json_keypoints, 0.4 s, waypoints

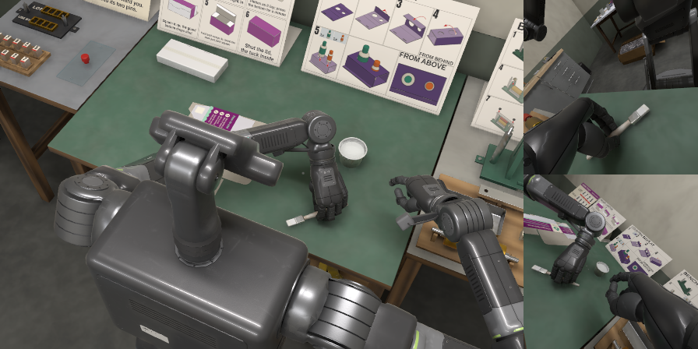R 411 -258 961, 13 16 -98, 82 54 19, 0, tips 32 78 95, 28 109 122, 5 40 64, -10 38 59, -22 37 54. L 414 -72 817, 0 0 -100, 76 65 0, 7, tips 15 -34 125, 20 -57 125, 4 -56 124, -13 -51 120, -28 -54 109. Base. Camera -320 -237 1976, 54 24 -81, 42 -91 1
{"right": {"points": [395.7, -276.9, 1078.6, 402.6, -263.3, 959.2, 418.9, -252.4, 963.0], "thumb": [32.3, 78.0, 94.6], "index": [28.3, 109.5, 121.8], "middle": [5.4, 40.4, 64.2], "ring": [-9.9, 37.5, 58.7], "little": [-22.3, 37.1, 54.2]}, "left": {"points": [414.3, -71.6, 937.3, 424.9, -62.9, 817.3, 404.1, -80.9, 817.3], "thumb": [15.3, -34.3, 124.6], "index": [20.5, -57.5, 124.6], "middle": [3.9, -56.1, 124.5], "ring": [-12.6, -50.8, 120.5], "little": [-27.9, -54.5, 109.5]}, "base": [0.0, 0.0, 0.000]}

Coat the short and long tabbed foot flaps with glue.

{"right": {"points": [394.9, -277.1, 1078.8, 401.8, -263.8, 959.3, 418.1, -252.9, 963.1], "thumb": [32.7, 78.1, 95.3], "middle": [5.4, 40.4, 64.1], "ring": [-9.8, 37.9, 59.1], "little": [-22.2, 37.1, 54.0]}, "left": {"points": [413.3, -71.5, 933.8, 421.5, -65.5, 813.8, 406.4, -78.7, 813.8], "thumb": [16.0, -46.0, 121.2], "index": [20.8, -52.0, 122.8], "middle": [4.2, -52.4, 122.9], "ring": [-12.6, -50.7, 120.5]}, "base": [0.0, -0.3, 0.000]}
